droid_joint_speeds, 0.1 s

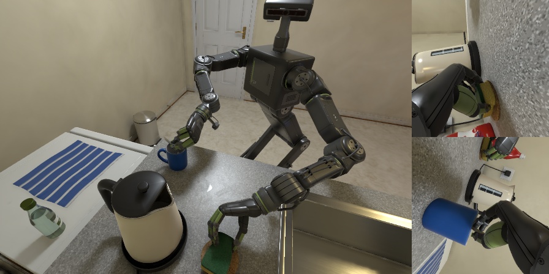R joints 91 -8 -101 70 -158 46 -169, 626 197 112, 90 -15 -41, 17 99 0, 5, tips 15 35 124, 24 54 126, 6 57 125, -10 42 57, -22 42 52. L joints 32 64 -22 75 82 -37 -80, 604 539 29, 62 45 -64, -62 79 -5, 35, tips 14 -17 125, 21 -68 126, 4 -67 126, -13 -59 122, -27 -60 109. Torso joints 407. Camera 738 718 559, -33 -71 -62, -91 42 0

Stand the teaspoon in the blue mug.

[0.00, 0.00, 0.00, 0.00, 0.00, 0.00, 0.00, 1.00, 0.000, 0.000, 0.000, 0.000, 0.000, 0.000, 0.000, 0.000, 0.000, 0.000, 0.000, 0.000, 0.000, 0.000, 0.000, 0.00, 0.00, 0.00, 0.00, 0.00, 0.00, 0.00, 0.79, 0.000, 0.000, 0.000, 0.000, 0.000, 0.000, 0.000, 0.000, 0.000, 0.000, 0.000, 0.000, 0.000, 0.000, 0.000, 0.000]
